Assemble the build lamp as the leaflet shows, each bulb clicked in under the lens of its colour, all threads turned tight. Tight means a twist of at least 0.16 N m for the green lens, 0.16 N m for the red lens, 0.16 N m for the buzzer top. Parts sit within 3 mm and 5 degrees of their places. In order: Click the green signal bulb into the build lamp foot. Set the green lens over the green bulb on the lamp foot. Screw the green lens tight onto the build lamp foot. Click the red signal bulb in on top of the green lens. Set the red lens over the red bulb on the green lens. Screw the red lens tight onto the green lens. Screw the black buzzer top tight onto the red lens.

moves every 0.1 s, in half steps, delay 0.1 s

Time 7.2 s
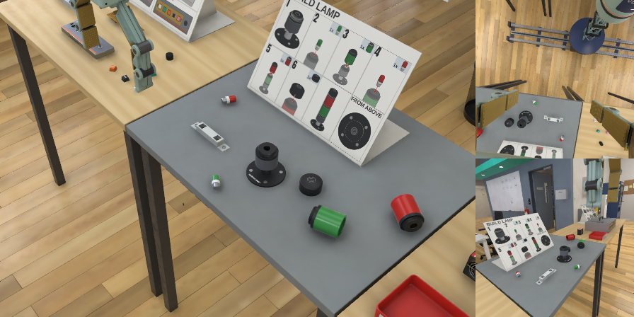C544 R437668488500600500434500575176e347508471

hold
B500497502
B500488506
B500475513
B499463519
B499452525
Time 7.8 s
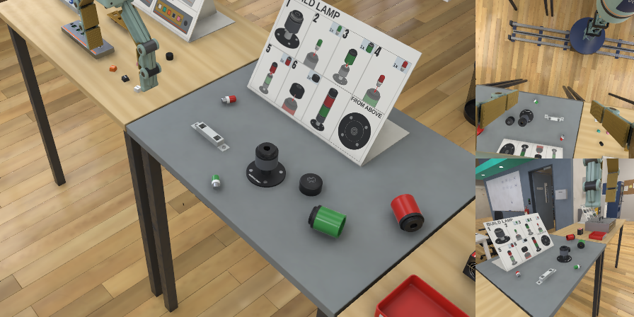C544 R441668487500600500432500573176e352508468

B498445529
B497439532
B495436533
B493435533
B492438532
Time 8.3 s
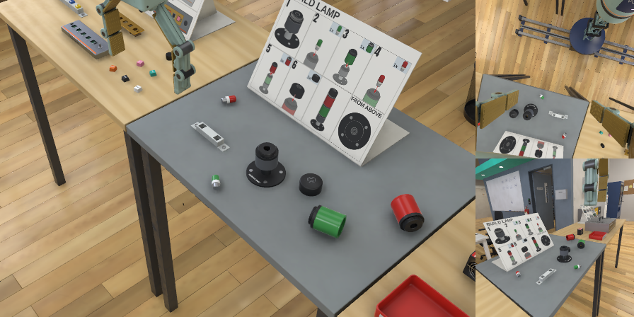C544 R456668483500600499424500565176e370508454

B492444530
B492452527
B492461521
B494472515
B497484509
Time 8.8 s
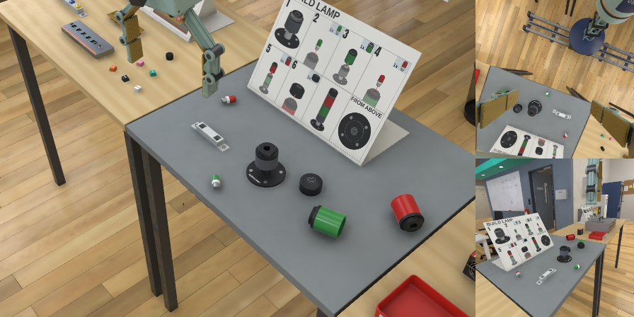C544 R465668480500600500419500558176e382508443

hold
hold
hold
hold
hold
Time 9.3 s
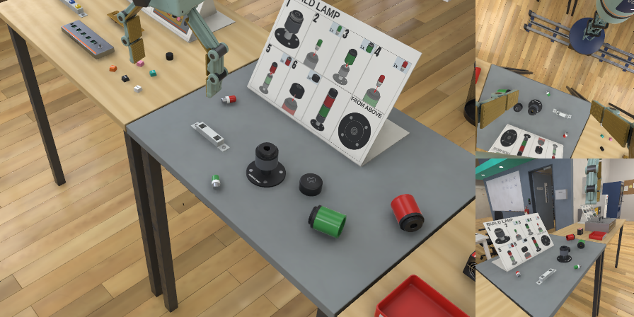C544 R466668480500600500418500558176e383508443

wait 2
R500502500
R500510500e500510500
R500522500e500522500
R500534500e500536500
R500544500e500542500
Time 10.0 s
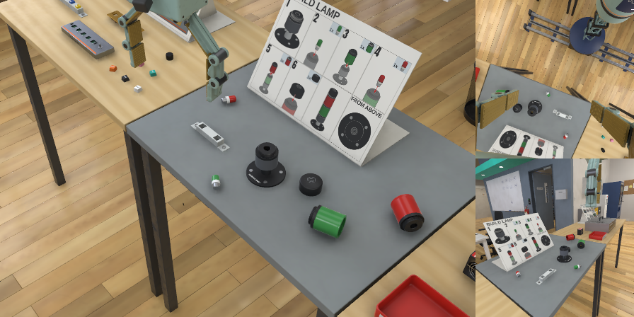C544 R466672480500600500418500558176e383512443

R500554500e504548503
R500554500e504548503
R500550500e502546500
R500544500e500544500
R500540500e498542500
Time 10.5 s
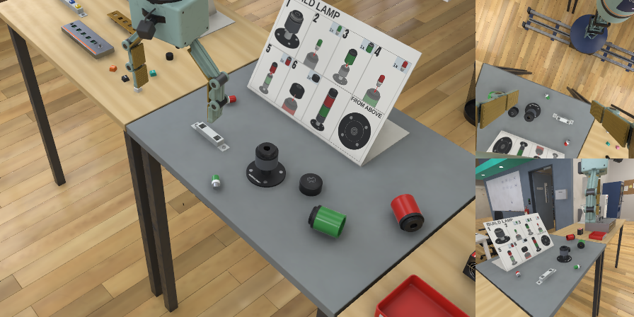C544 R466684480500600500418500558176e384522443

R500540500e498542500
R500542500e500542500
R500544500e500542500
R500542500e500542500
R500542500e498542500
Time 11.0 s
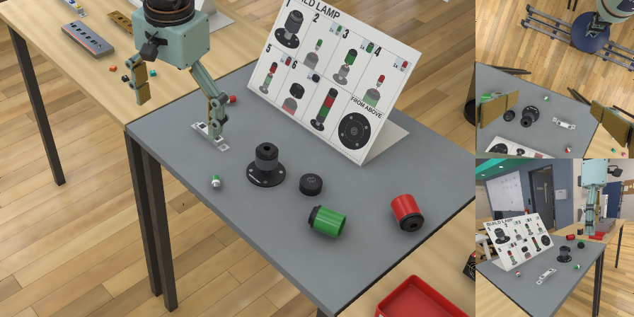C544 R466696480500600500418500558176e384535443

R500542500e498542500
R500542500e500542500
R500540500e500542500
R500542500e500542500
R500542500e500542500
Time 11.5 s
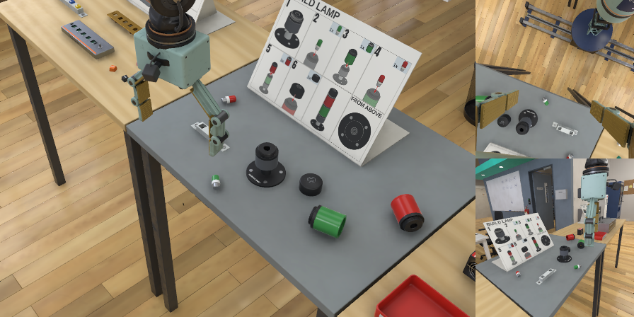C544 R466707480500600500418500558176e384546443

R500538500e496540499
R500528500e492536497
R500514500e494522497
hold
hold
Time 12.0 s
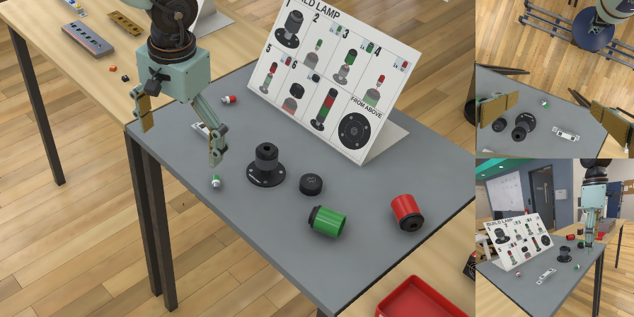C544 R466713480500600500418500558176e383553443

hold
hold
R500502502500498500460
R511504508498492502460
R523508516496482501460
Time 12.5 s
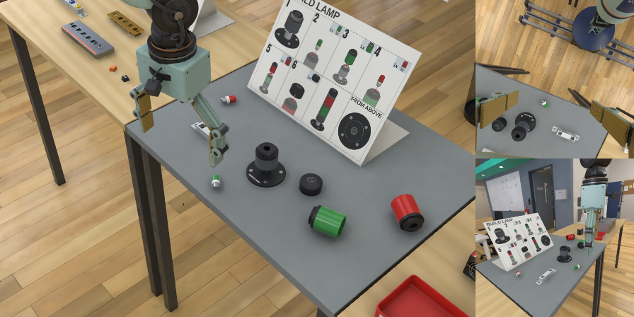C544 R466713480500600500417500556170e383553443

R543522532491464503460
R553534542487450504460
R561556546483442503460
R554566540483440503460
R539566529487446502460
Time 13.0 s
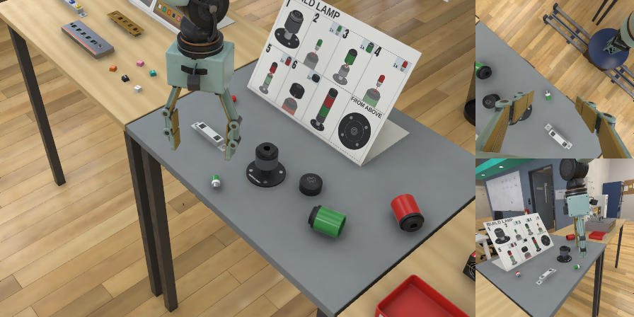C544 R479723490498599488401500516098e398567457

R525558519490456498460
R513540508494472497466
R505524505498484498500
hold
R500502500
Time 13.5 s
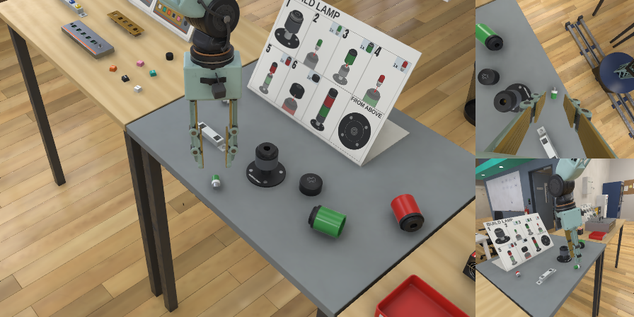C544 R483732493500598483400499492050e403574463

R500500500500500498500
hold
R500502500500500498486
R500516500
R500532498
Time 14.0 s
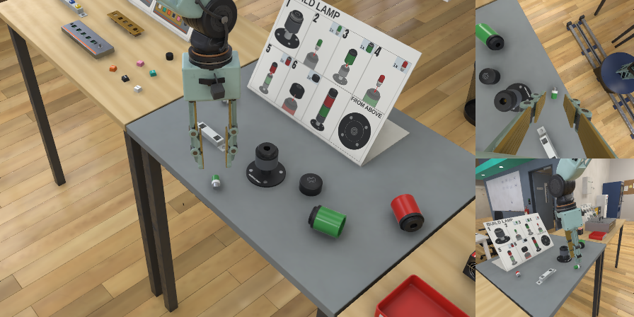C544 R483733493501599483400500492050e402574463

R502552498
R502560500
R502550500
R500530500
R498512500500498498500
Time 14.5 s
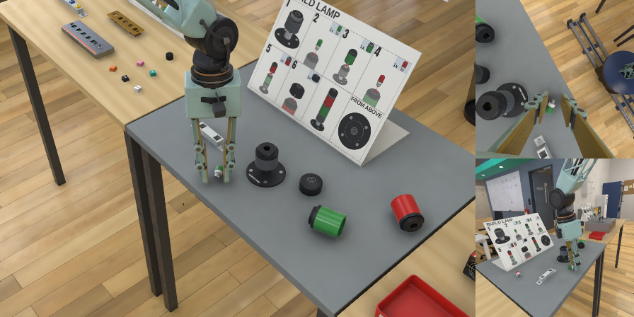C544 R483745493501598482400500492036e408579466

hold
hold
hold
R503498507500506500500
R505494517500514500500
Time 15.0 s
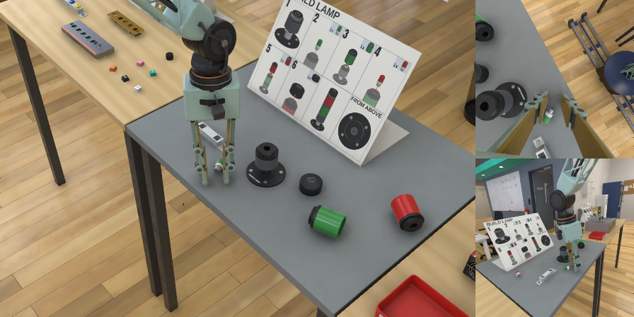C544 R483745493502598483400501493036e408580466

R509492538500530500500
R513494553500542500500
R514502557500544500500
R512508549500538500500
R509510530502524500500
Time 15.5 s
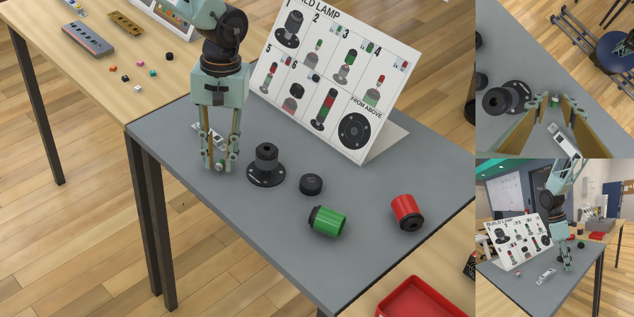C544 R486745505496598482403501525036e411586473

R504508513502510500500
R502506502
hold
R500500500
hold
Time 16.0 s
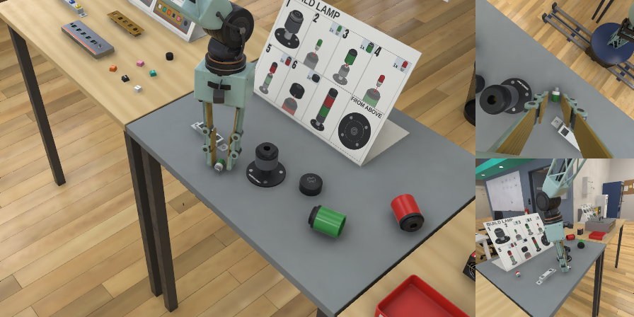C544 R486746507495598483404500529036e412588473

R500500500500500500474
R500500500
hold
hold
hold
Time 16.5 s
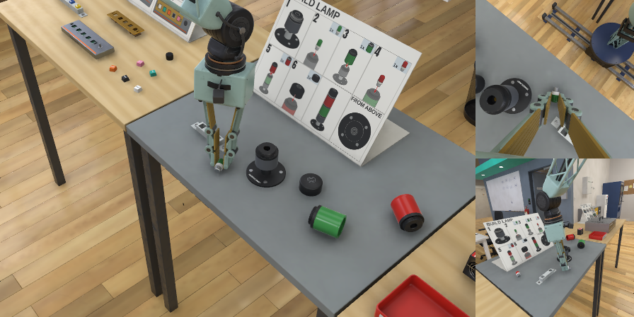C544 R486746507495598483404500529018e412588473

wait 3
R500490500502500498500
R500480500506500499500
R502466498517500497500
R505460497525498494500
R507456495536498492500
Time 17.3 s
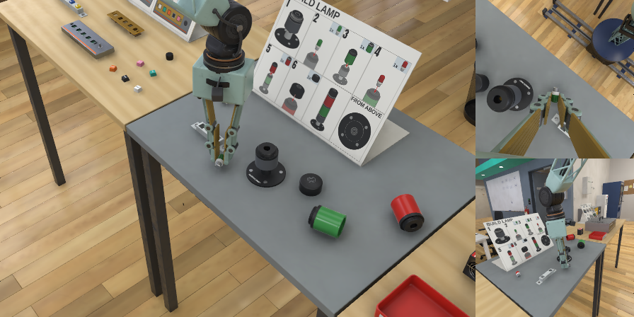C544 R486741507497599490404500529018e410584470

R511458496542498491500
R513462494546498492500
R516462493546496492500
R518466491544496492500
R520468489542498491500
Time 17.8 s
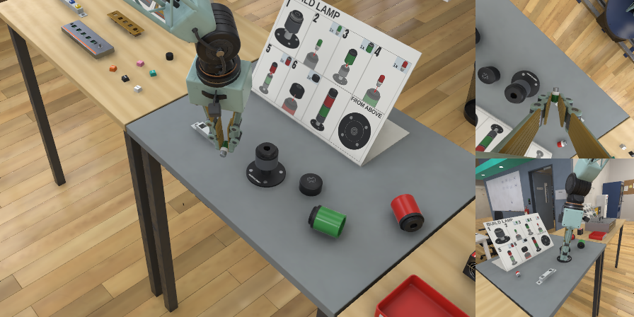C544 R489731506505597524403498526018e405571453

R520472489540498491500
R523472488540498491500
R524476488540496491500
R527476487544496492500
R529476485546496490500
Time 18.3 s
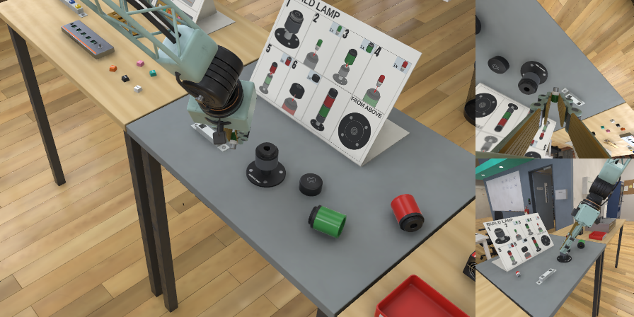C544 R495724503511581557403497522018e408568435

R533478484548496490500
R536480482548496490500
R538486482551498489500
R538488482551498489500
R538494480549498488500
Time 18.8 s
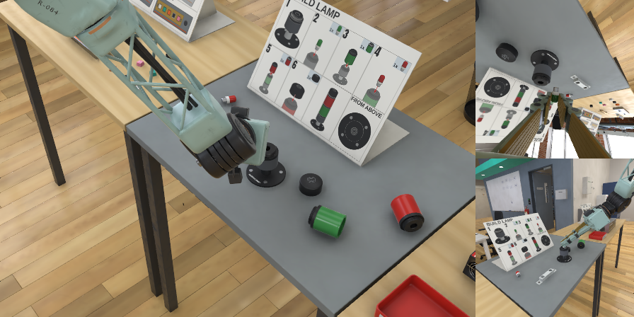C544 R504719499515552584402498519018e422579421

R536498478549496488500
R534504480549496488500
R531508483545498490500
R523510488534500492500
R514510492523500494500
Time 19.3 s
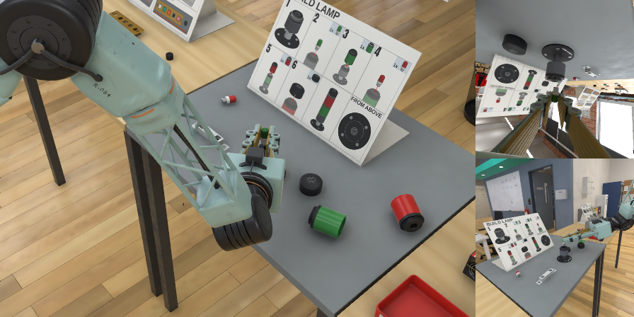C544 R512719495515520597401500515018e440601412

R505506497513500496500
hold
hold
hold
R500502500
R500506500
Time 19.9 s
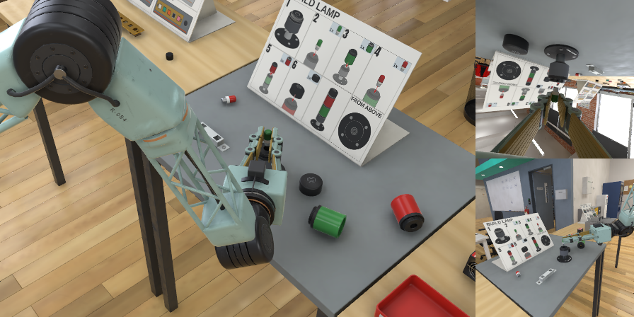C544 R512720495515514598401500515018e442605411

R500510500
R500512502
R500512502
R500512502
R500512500
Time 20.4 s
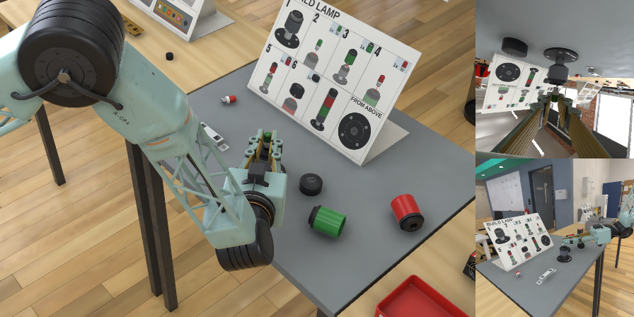C544 R512723495515514598401500515018e444607411

R500512500
R500512500
R500512500
R500512500
R500512498
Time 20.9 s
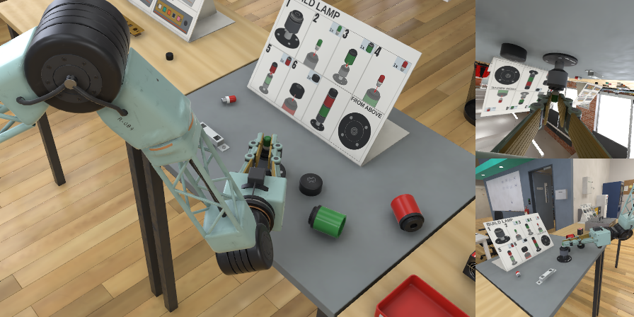C544 R512726495515514598401500515018e445610411

R500512498
R500516500
hold
R500512500
R500506500
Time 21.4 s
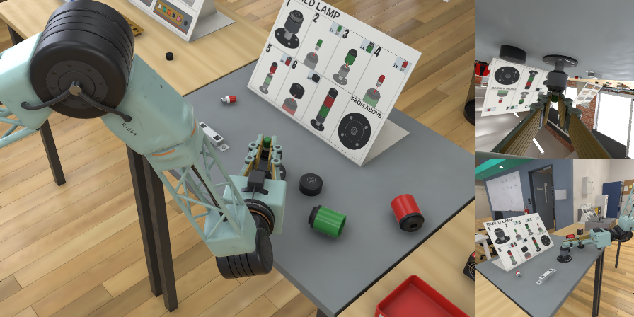C544 R512727495515512598401501515018e446611411

R500502500
R500496500
hold
R500496498
hold
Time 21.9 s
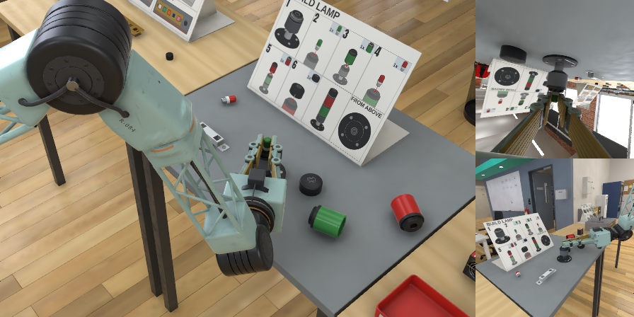C544 R512726495515514598401500515018e445609411

hold
R500500500500500500500
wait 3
R500500500500500500518
hold
hold
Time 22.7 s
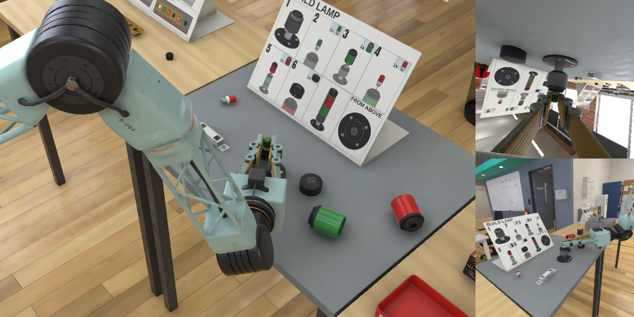C544 R512726495515514598401500515026e445609411

hold
hold
hold
R499486494500500500537
R500472488
R504462478491494496500
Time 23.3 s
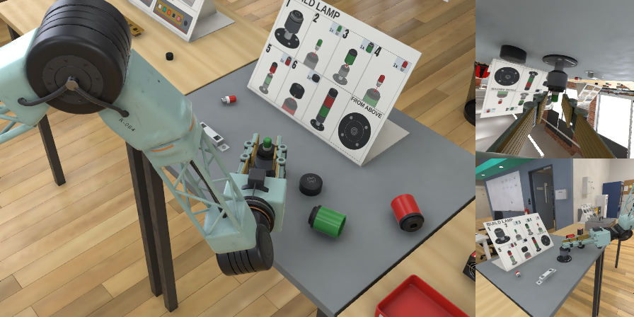C544 R512726495515514598401500515045e445609411

R509466473481488491500
R518474467468482484500
R524488466459478480500
R530496467453474479500
R533500465451474479500
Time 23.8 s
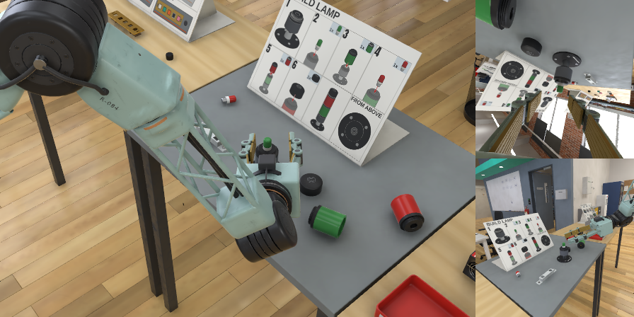C544 R516718487505535594401514500073e437597408

R533502465451476477500
R531502465451476477500
R532502467451476477500
R532504467451476477500
R533502465449476477500
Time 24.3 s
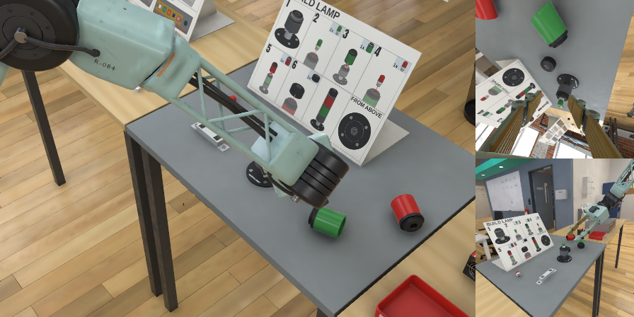C544 R525719478495569573409527468073e433591413

R533504465450476475500
R530506467450476475500
R530506467449476477500
R532506467449476477500
R532508467450476475500
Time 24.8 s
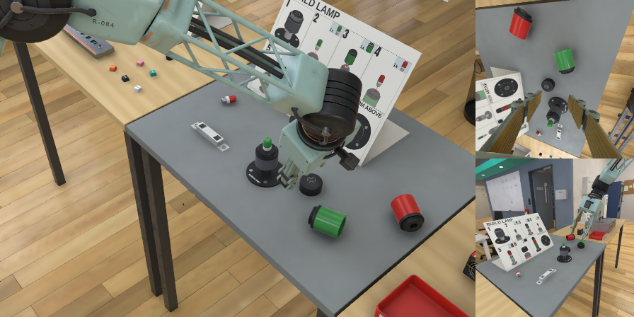C544 R533720468499592539425525439073e429588424

R530510467450476475500
R530510469450476475500
R528514468449476477500
R525516472453478477500
R520514481463484481500
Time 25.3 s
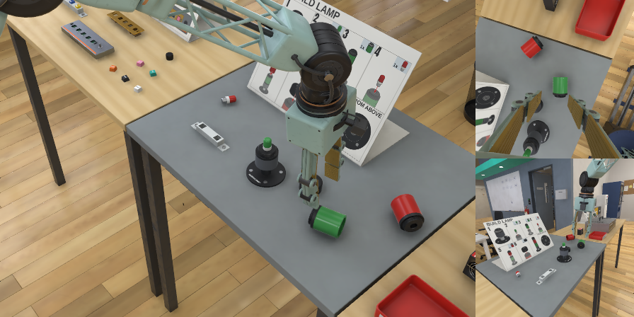C544 R540722460513599506444512418073e426586433

R510510490474490487500
R503506496485494493500
R500506498492498497500
hold
hold
